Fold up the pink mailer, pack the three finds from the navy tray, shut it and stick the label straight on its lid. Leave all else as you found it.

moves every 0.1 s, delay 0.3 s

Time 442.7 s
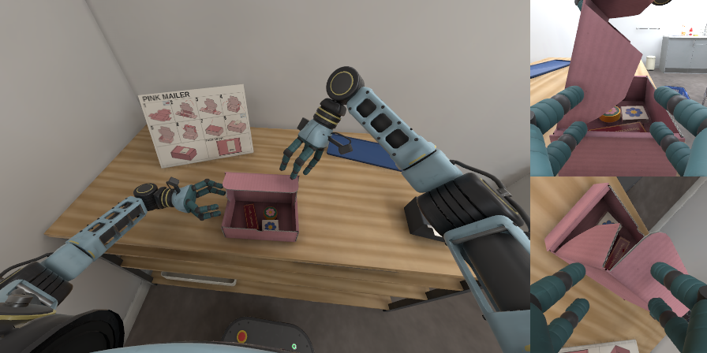C548 R520588340471593478448466421055t519464631i519536632m481536631r481464631e583560293 L469619335600500495495500400059t519538631i519462631m481462631r481538631e399596265 E508548

R453493488520461484500e459469503
R470496491513475490500
hold
hold
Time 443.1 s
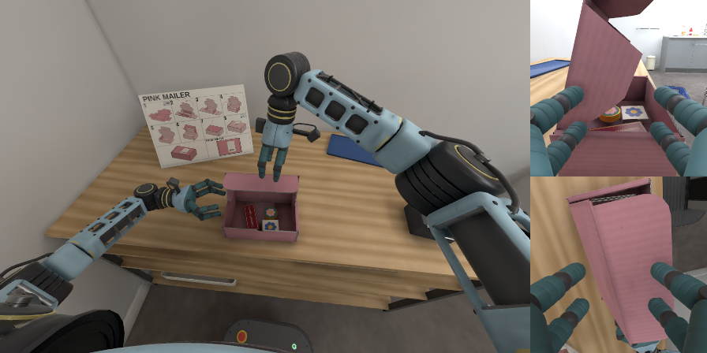C548 R505585337498600497489497401055t519464631i519536632m481536631r481464631e569549296 L469619335600500495495500400059t519538631i519462631m481462631r481538631e400596265 E508548

hold
hold
L504502499
R500500498 L507505499500501500500
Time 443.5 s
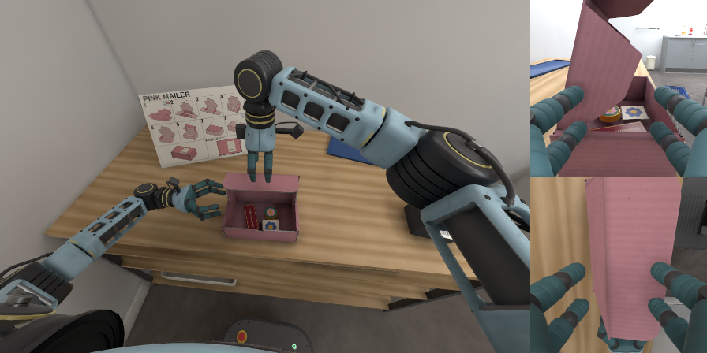C548 R503585337500600500495500400055t519464631i519536632m481536631r481464631e565546296 L469619335600500495495500400059t519538631i519462631m481462631r481538631e399596265 E508548

R501506497 L509508499
R501514495500501501500 L508508499
R501519491503501500500 L506509499
R501520487506501500500 L503508499
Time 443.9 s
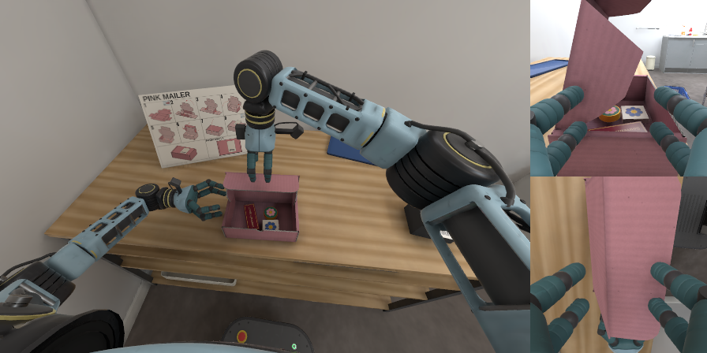C548 R503585337500600500495500400055t519464631i519536632m481536631r481464631e566547296 L470620335600500494494500400059t519538631i519462631m481462631r481538631e401597266 E508548

R500518484510500500500 L502506499
R500517483512500500500
R500518482513500500500 L501502498
R500519483513500499500i500500499
